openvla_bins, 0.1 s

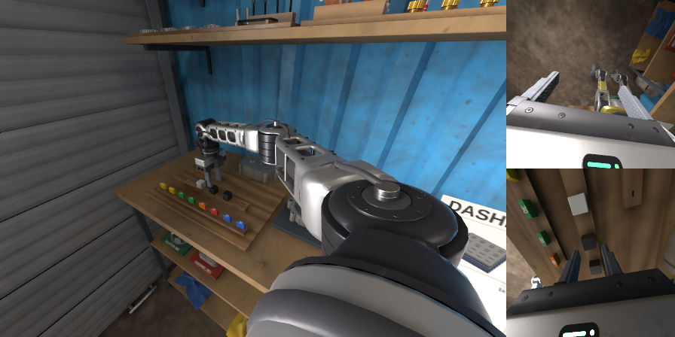R -152 47 727, 0 85 52, 53 -45 73, 39. L -413 228 -77, 0 85 53, 53 -45 72, 110. Base. Head -58 32. Camera 507, 0 -85 -53

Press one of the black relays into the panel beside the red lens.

127 129 129 128 128 128 90 128 128 128 128 128 128 255 128 128 128 128 128
